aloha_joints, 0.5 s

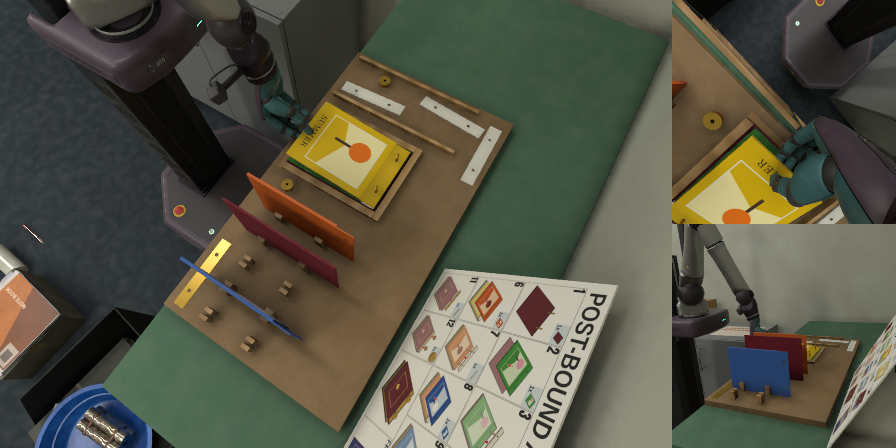R joints 26 33 35 135 86 -16 84, 434 26 58, 81 11 -57, -57 -9 -82, 12, tips 16 33 124, 21 60 126, 4 61 125, -12 60 121, -27 58 109. Torso joints 718. Base. Camera 741 -293 702, -21 27 -94, 84 53 -4
[0.455, 0.568, 0.605, 2.352, 1.499, -0.282, 1.473, 0.13, 0.016, 0.033, 0.124, 0.021, 0.060, 0.126, 0.004, 0.061, 0.125, -0.012, 0.060, 0.121, -0.027, 0.058, 0.109, 0.718, 0.000, 0.000, 0.000]

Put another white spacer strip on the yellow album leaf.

[0.511, 0.433, 0.679, 2.430, 1.777, -0.266, 1.254, 0.12, 0.015, 0.034, 0.124, 0.021, 0.060, 0.126, 0.004, 0.061, 0.125, -0.012, 0.061, 0.121, -0.027, 0.063, 0.109, 0.718, 0.000, 0.000, 0.000]
